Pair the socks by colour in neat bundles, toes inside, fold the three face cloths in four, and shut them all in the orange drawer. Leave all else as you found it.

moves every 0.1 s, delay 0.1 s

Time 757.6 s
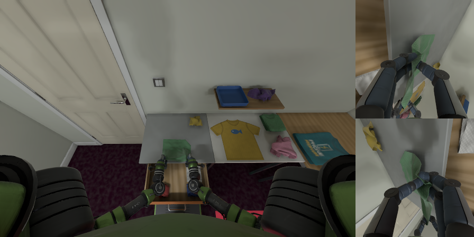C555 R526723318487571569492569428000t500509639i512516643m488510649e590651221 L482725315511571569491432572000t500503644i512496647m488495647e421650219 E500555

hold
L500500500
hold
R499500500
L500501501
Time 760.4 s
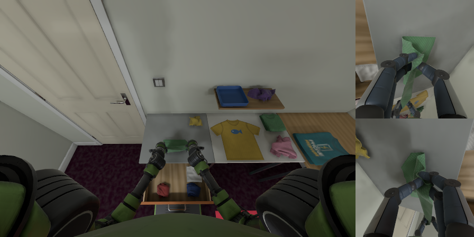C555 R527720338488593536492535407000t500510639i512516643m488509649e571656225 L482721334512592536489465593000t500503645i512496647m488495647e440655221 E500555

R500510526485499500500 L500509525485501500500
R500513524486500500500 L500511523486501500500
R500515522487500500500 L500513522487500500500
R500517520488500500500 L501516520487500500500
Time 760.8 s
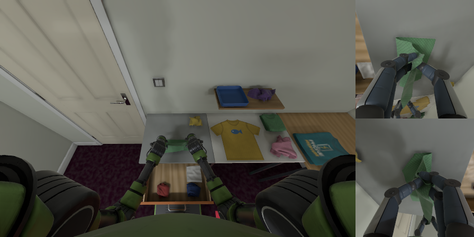C555 R527725347487597518492517402000t500510639i512516643m488509649e563658240 L482725343512597519490482598000t500503645i512496647m488496647e449658235 E500555

R500519518488500500500 L501518518488500500500
R500520516488500500500 L501520515488500500500
R500521514489500500500 L500520513489500500500
R500521512489500500500 L500520512489500500500
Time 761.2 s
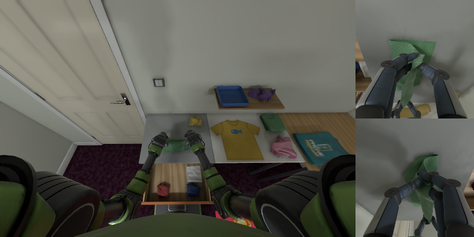C555 R527731352487599507492506400000t500510639i512516643m488509649e560658248 L482731348512599507490494599000t500503645i512496647m488496646e452658244 E500555

R500520509491500500500 L500518509491500500500
R500516507493500500500 L500515507493500500500
R500512504495500500500 L500511504495500500500
L500506502
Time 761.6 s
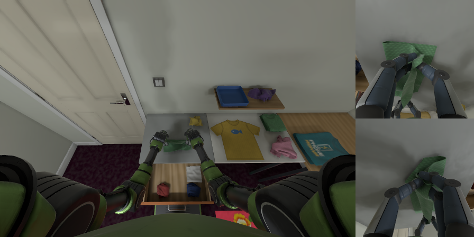C555 R527737354487599496492495400000t500510639i512516643m488509649e556656259 L482737351512599496490505599000t500503645i512496647m488496646e455657255 E500555

R500503500
hold
L500500499
hold
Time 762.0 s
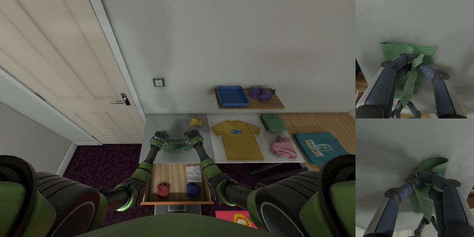C555 R527738355487599495493494400000t500510639i512516643m488509649e556656261 L482738351512599495490506599000t500503645i512496647m488496646e455657256 E500555

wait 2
R500499498
R501499496 L500499500
R501499494 L499499500
R502500493
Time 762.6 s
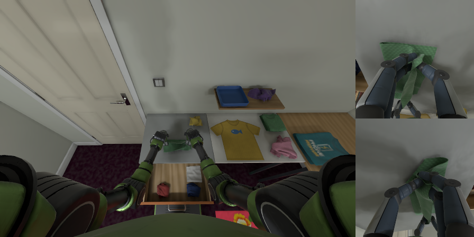C555 R527738354487599495492494400000t500510639i512516643m488509649e556656260 L482738351512599495490506599000t500503645i512496647m488496646e455657256 E500555

R502500493 L499499500
R502500493 L499500500
R501499494 L499500500
R501499494
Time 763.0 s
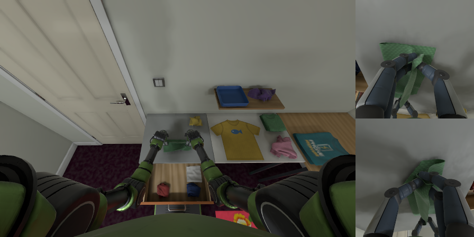C555 R528738352487599495492494400000t500510639i512516643m488509649e557657258 L481738351512599495490506599000t500503645i512496647m488496646e455657256 E500555

hold
hold
hold
hold
hold
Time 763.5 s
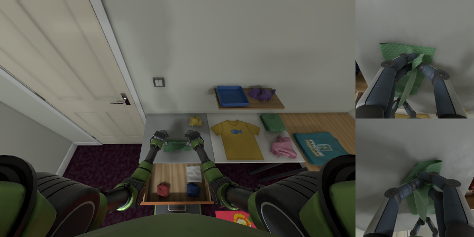C555 R528738351487599495493494400000t500510639i512516643m488509649e557657257 L481738352512599495490506599000t500503645i512496647m488496646e455657257 E500555

hold
L500498499
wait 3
R500499500t500515489m500470484 L500500499t500472481i500524486
R499499501t500503496i500495498m500481489 L500500500t500483489i500513492m500513492
R499499502t500480505i500505502m500504497 L500500501t500508499i500491499m500491499
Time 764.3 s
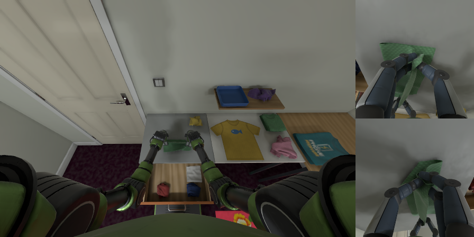C555 R528738351487599495493494400000t500510639i512516643m488509649e557657257 L481738351512599495490506599000t500503645i512496647m488496646e455657256 E500555

R500499502t500467506i500513503m500519498 L500499502t500526501i500477500m500480500
R500498503t500459508i500515504m500521499 L500498503t500528502i500477501m500479501
Rt500459506i500512502m500524498 Lt500525501i500477501m500477501
R500498502t500482502i500505501m500511500 L500498502t500511500i500488500m500487500
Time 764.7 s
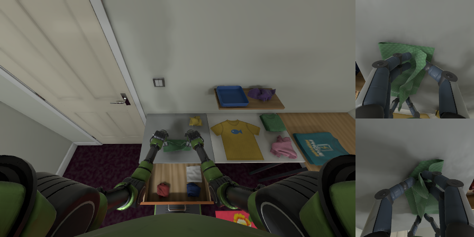C555 R528738352487599495493494400031t500478645i512528646m488524647e557657258 L481738352512599495490506599030t500525646i512478647m488479646e455657257 E500555

R500498502t500496500i500501500m500504500 L500498502t500503500i500495500m500494500
R500497502t500503500 L500497502
R500496503 L500496502
R500495503m500499500 L500495503
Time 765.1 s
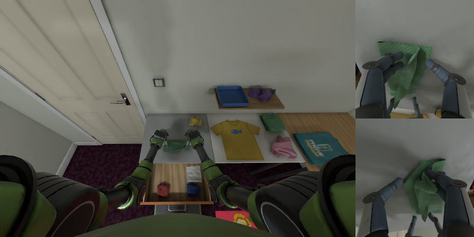C555 R528738353487599495493494400046t500468645i512530647m488531647e557657259 L481737353512599495490506599044t500532646i512470647m488470646e455657258 E500555

R500493503 L500493504
R500490503 L499490504
R500487503 L499486504
R500483503 L500483503
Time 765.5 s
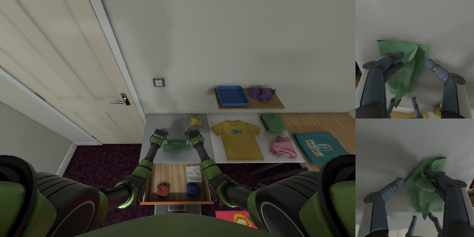C555 R528735355487599495492494400045t500468645i512530647m488530647e557656260 L481735355512599495490506599044t500531646i512470647m488470646e455657259 E500555

R500480503 L500480502
R500478502 L500478502
R500477501 L500477501
R499477500 L500477500
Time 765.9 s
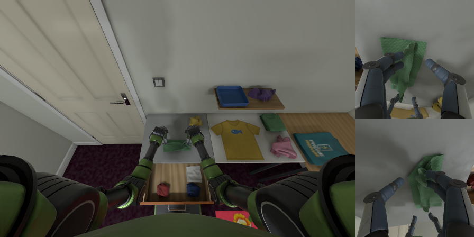C555 R528729356487599495493494400045t500468645i512530647m488530647e557656259 L481729356512599495490506599044t500531646i512470647m488470646e455657258 E500555

R499479499 L500479499
L500486499
R500492499
L500497499
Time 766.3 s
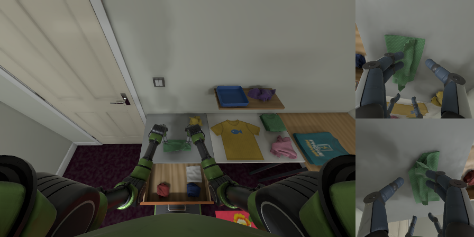C555 R528723356487599495492494400045t500468645i512530647m488530647e557657259 L481723356512599495490506599044t500531646i512470647m488470646e455657258 E500555

hold
hold
hold
hold
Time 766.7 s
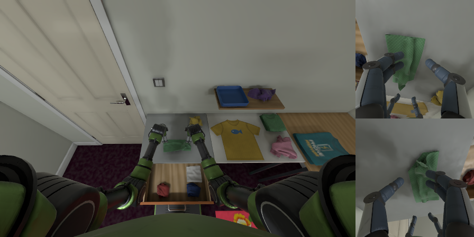C555 R528723356487599495492494400045t500468645i512530647m488530647e557657258 L481723356512599495490506599044t500531646i512470647m488470646e455657258 E500555

hold
R500499498501500499500 L501500498500498500500t500508500i500492500m500492500
R500499496503501499500 L502501497500495501500t500509500i500491500m500491500
R499498494506503499500 L503502495500490502500
R499498492509504499500 L504502494500486503500
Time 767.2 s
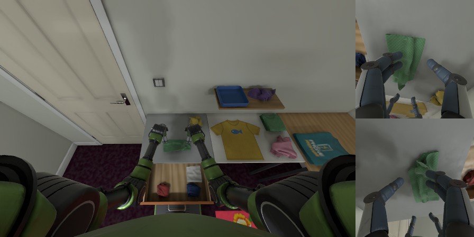C555 R528723356488599496492495400045t500468645i512530647m488530647e557657258 L481723356512599495488506599054t500536646i512465647m488465647e455657258 E500555

R499498490511505498500 L505502493501482504500
R499498489512505498500 L506502493501481504500
R498498489512505498500 L506503493501480504500
R498498489512505498500 L507503493500480505500
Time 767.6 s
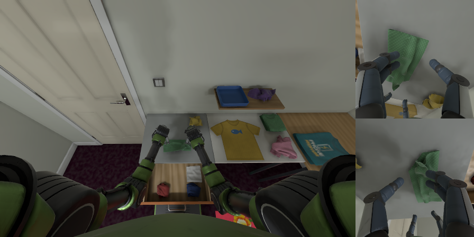C555 R527722353490599509486507401045t500468645i512530647m488530647e559658249 L483724354509600498468505595061t500540646i512461647m488461646e456657257 E500555

R498498490512505498500 L507503492500480505500
R498498490513506498500 L507503492500480505500
R498498489513506498500 L506503492500480505500
R498499489513506498500 L506503493500480504500
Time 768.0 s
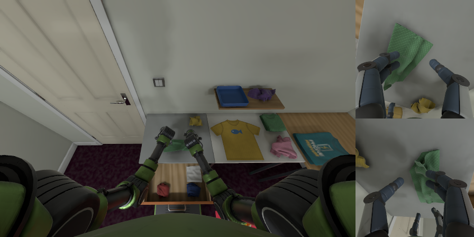C555 R527722351493597523481521404045t500468645i512530647m488530647e562658242 L485725352504600499447502585061t500540646i512461647m488461646e459656259 E500555

R498501490511506498500 L506504493500480503500
R498502492510506497500 L507506492500479502500
R497504493508506497500 L507506492500479501500
R497505494508507497500 L507507492500479500500
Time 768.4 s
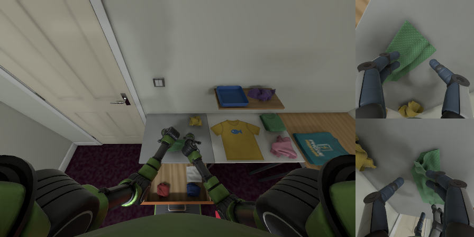C555 R526722348498594535475534409045t500468645i512530647m488530647e564658238 L487727349501600500429500571061t500540646i512461647m488461646e461656262 E500555

R497506494508507497500 L506507492500480500500
R496505494508507497500 L506507492500480500500
R496505494508507496500 L507507492500480500500
R496505495508507496500 L507507492500479500500
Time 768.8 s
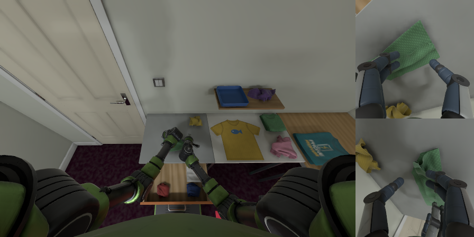C555 R526724347504591542470541414045t500468645i512530647m488530647e564658238 L489729347501600500416500555061t500540646i512461647m488461646e463655264 E500555

R497506495507507496500 L507507492500479500500
R496506495507506497500 L507507492500479500500
R496507495507506497500 L506509492499480500500
R497509494508507497500 L506510493499480500500
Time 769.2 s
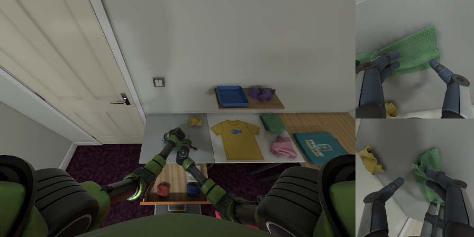C555 R524726345512586550465550421045t500468645i512530647m488530647e563658241 L492732345501600501405500531061t500540646i512461647m488461646e466654268 E500555

R497511495509508495500 L505513494499480500500
R497512495509509494500 L505515494500481500500
R497512497507508495500 L504515496500485500500
R497511497505506496500 L503513496500489500500
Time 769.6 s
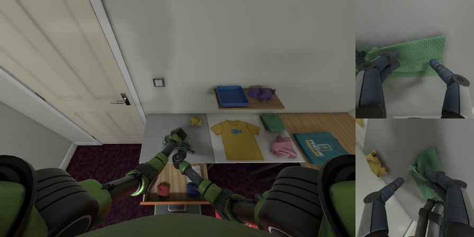C555 R524730344521580556461559429045t500468645i512530647m488530647e559658245 L493736343500600500400500510061t500540646i512461647m488461646e469652272 E500555

R498507498 L501508498
L500504498500497500500
hold
hold
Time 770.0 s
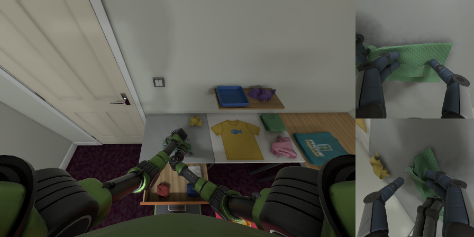C555 R523732344525578558460563433045t500468645i512530647m488530647e557658247 L494739342500600500400500502061t500540646i512461647m488461646e470651273 E500555

hold
L500500499
hold
L500501499
hold
L500501499
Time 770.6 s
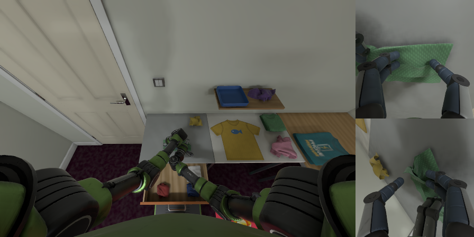C555 R523732344525578558460563433045t500468645i512530647m488530647e557658247 L494740342500600500400500502061t500540646i512461647m488461646e470651274 E500555

L500501499
L500502499
hold
L500501499
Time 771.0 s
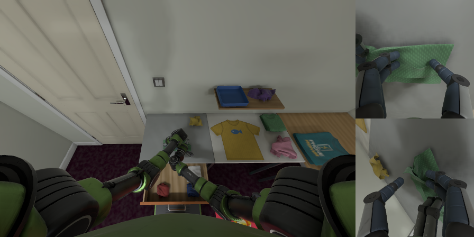C555 R523732344525578558460563433045t500468645i512530647m488530647e557658247 L494740342500600500400500502061t500540646i512461647m488461646e470651274 E500555

hold
L500500499
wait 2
R501500501 L500500499
R502501502
R503502505500501499500 L500501499
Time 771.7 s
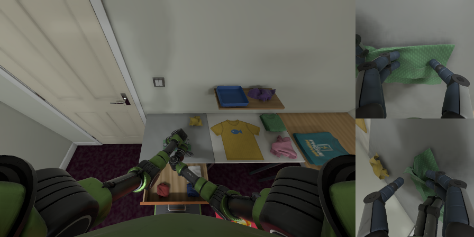C555 R523732344525578558460563433045t500468645i512530647m488530647e557658247 L494741342500600500400500502061t500540646i512461647m488461646e470651274 E500555

R504502506500502499500
R505502508500502499500 Lm500499501
R505503509500502499500
R505503510500502499500
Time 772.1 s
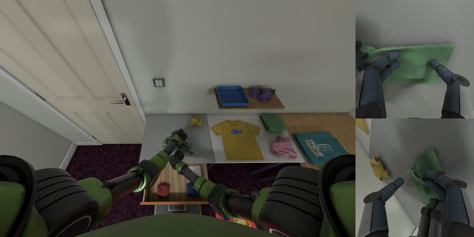C555 R525733346527578557460563433045t500468645i512530647m488530647e555658249 L494741342501600500400501502061t500540646i512461647m488462646e470651274 E500555

R506503510
R506502510499501498500 Lm500498500
R506501510499501498500
R506502510
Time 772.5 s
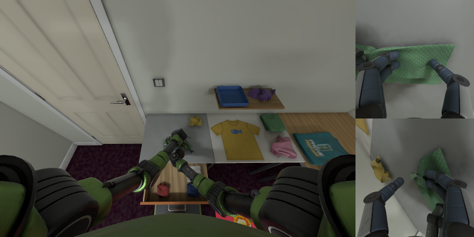C555 R527734349529577557459563434045t500468645i512530647m488530647e554657251 L494741343501600500400501502061t500540646i512461647m488462647e470651274 E500555

R507502510500501499500
R507502510500501499500 Lm500498501
R506501510499502499500 Lm500497501
R506501510
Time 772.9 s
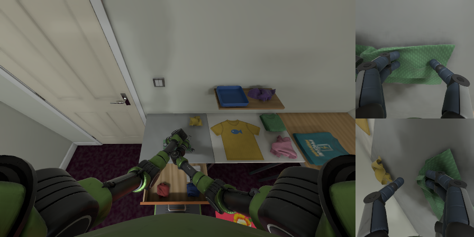C555 R529735353531577556460563434045t500468645i512530647m488530647e552657255 L494741342501600500400501502062t500540646i512461647m488462647e470651274 E500555

R506501510499501499500
R506501511
R507501511500501499500
R507501510
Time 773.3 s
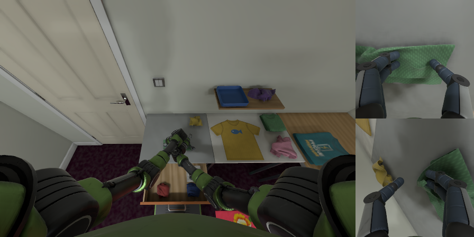C555 R531735357532578554460563434045t500468645i512530647m488530647e550656258 L494741342501600500400501502062t500540646i512461647m488461647e470651274 E500555

R507500510
R506500509 Lm500497500
R505500509
R504500507
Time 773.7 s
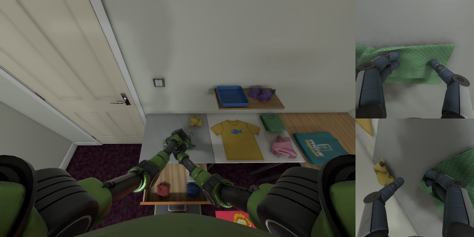C555 R533736360533577554459563434045t500468645i512530647m488530647e549656259 L494741342501600500400501502062t500540646i512461647m488461647e470651274 E500555

R504500505 L500500499
R503500503 Lm500498500
hold
L500501499
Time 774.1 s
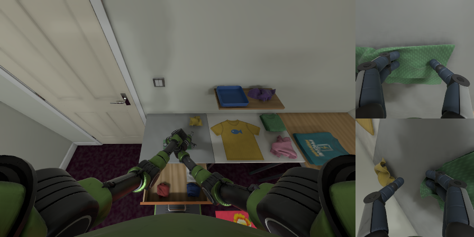C555 R534736362533577554459563434045t500468645i512530647m488530647e549655261 L494741342501600500400501502062t500540646i512461647m488460646e470651274 E500555

hold
Lt500499500m500499500
L500500499
R499499500500499500500
R499499501500498500500 Lm500499501
R499499502500496500500 L500501499
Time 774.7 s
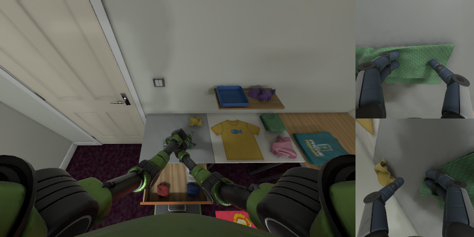C555 R534736362532577554460563434045t500468645i512530647m488530647e549656261 L494741342501600500400501502062t500540646i512461647m488460646e470651274 E500555

R498499503500495500500
R498498504500493500500
R497498505500492500500 L499500499
R497499505500491500500
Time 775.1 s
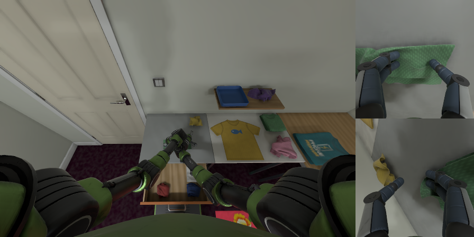C555 R533736364529578556465563431045t500468645i512530647m488530647e550656260 L494741343501600500400501502062t500540646i512461647m488461647e470651274 E500555

R497499506500491500500 Lm500499500
R497499506500490500500 L500501499
R496499506500490500500 Lt500501500
R496499505500490500500
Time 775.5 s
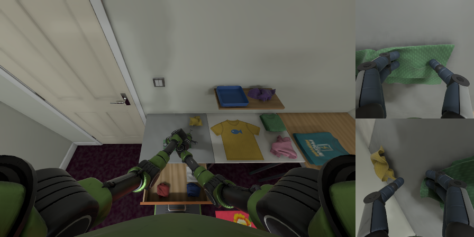C555 R532736366522578559472563427045t500468645i512530647m488530647e552656258 L494741342501600500400501502062t500540646i512461647m488461646e470651274 E500555

R496500505500490500500 Lm500500501
R496500505500490500500
R496501505500491500500 L499500499
R497501504500493500500
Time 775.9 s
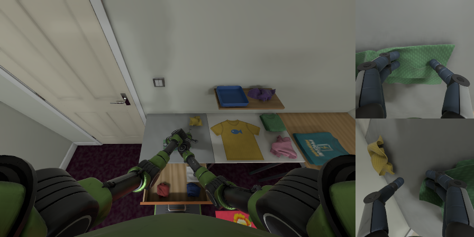C555 R531736368517578560480563425045t500468645i512530647m488530647e553657257 L494741343501600500400501502062t500540646i512461647m488461647e470651274 E500555

R498501503500495500500 L499501499
R498501501
hold
hold
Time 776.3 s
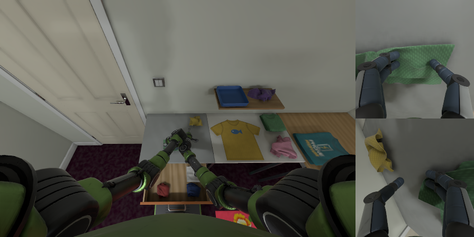C555 R530736369513578561484563424045t500468645i512530647m488530647e554657257 L494741343501600500400501502062t500540646i512461647m488461647e470651274 E500555

L499500499m500500499
hold
hold
R502493499501499501500 L500500499
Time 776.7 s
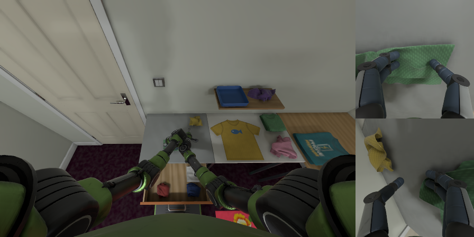C555 R530736369513578561484563424045t500468645i512530647m488530647e554657257 L494741343501600500400501502062t500540646i512461647m488461646e470651274 E500555

R504486498500498502500 L500501499
R508480495499496503500 Lm500500501
R511476491498495504500
R514473485496494506500
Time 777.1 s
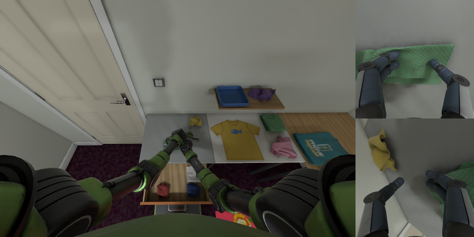C555 R532731368509579561485561422045t500468645i512530647m488530647e557658251 L494741342501600500400501502062t500540646i512461647m488461646e470650274 E500555

R517472480495493507500
R518473475495493507500
R517475472495493507500 Lt500499500
R515480468496494506500
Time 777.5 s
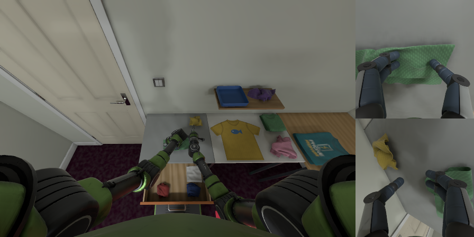C555 R537724362500583556486556418045t500468645i512530647m488530647e562658242 L494741343501600500400501502062t500540646i512461647m488461647e470651274 E500555

R513485465497495504500
R511490462498496503500
R509494460499497502500
R508496461499497502500
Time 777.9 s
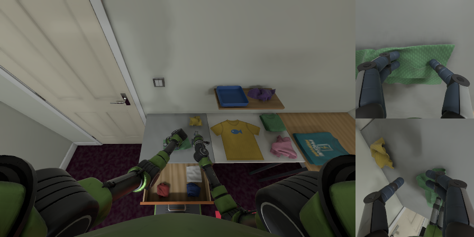C555 R541720349492584553488552415045t500468645i512530647m488530647e567656225 L494741343501600500400501502062t500540646i512461647m488461647e470651274 E500555

R507497464
R505498469499498501500
R504499475
R502500484499499501500
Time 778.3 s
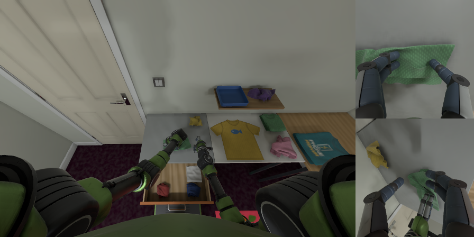C555 R543719340490585552489551415045t500468645i512530647m488530647e569654217 L494741343501600500400501502062t500540646i512461647m488461647e470650275 E500555

hold
R500500496
hold
hold
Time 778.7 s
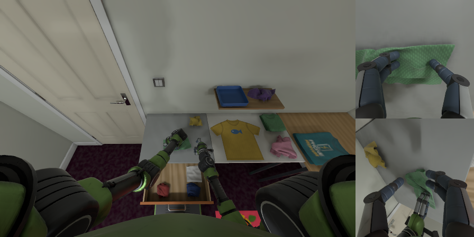C555 R543719337489585551489550414045t500468645i512530647m488530647e569653214 L494741343501600500400501502062t500540646i512461647m488461647e470650275 E500555

hold
L499500499
R499499500
R497500504 L499501499
R494500509499499501500
R491502515498498502500
R488503520496497503500 Lt500501500
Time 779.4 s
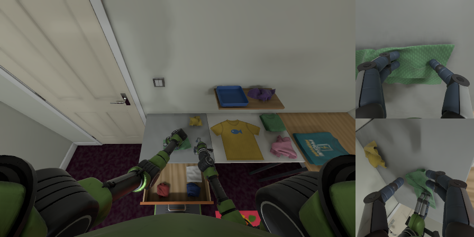C555 R542719338488585551489550414045t500468645i512530647m488530647e569654216 L494741343501600500400501502062t500540646i512461647m488461647e470650275 E500555

R486503524495497504500
R484503527495497504500
R483503528495497504500
R482504529495497505500
